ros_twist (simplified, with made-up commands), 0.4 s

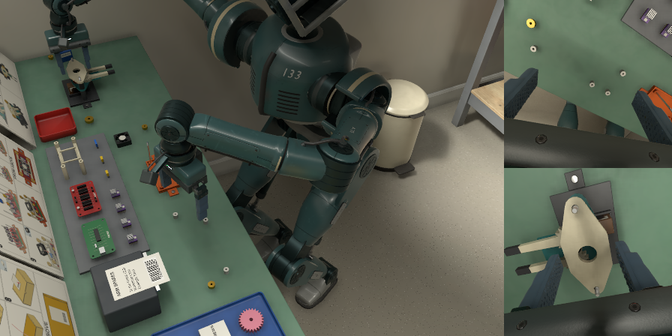R 399 -535 909, 0 0 -100, 95 -30 0, 62. L 508 134 991, 0 0 -100, 0 -100 0, 110. Base. Camera 907 759 1839, -48 -50 -72, -74 68 2

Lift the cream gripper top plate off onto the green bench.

right_twist: {linear: {x: -0.002, y: 0.001, z: -0.012}, angular: {x: 0.00, y: -0.02, z: 0.00}}
right_gripper: {position: 0.062}
left_twist: {linear: {x: 0.000, y: 0.000, z: 0.000}, angular: {x: 0.00, y: 0.00, z: 0.00}}
left_gripper: {position: 0.110}
cmd_vel: {linear: {x: 0.000, y: 0.000}, angular: {z: 0.000}}
